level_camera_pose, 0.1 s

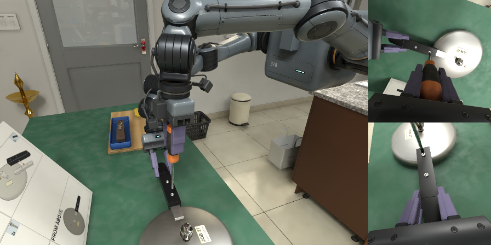R -63 445 540, 21 71 -67, -95 0 -30, 33. L -26 287 449, -5 100 -2, 45 1 -89, 30. Base. Camera 499, 0 45 89, 100 0 0
R484611385521571433405500470033 L494572362495600498545501411030 B500500500

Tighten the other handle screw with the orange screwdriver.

R484611385521571433405500470001 L494572362495600498578503437000
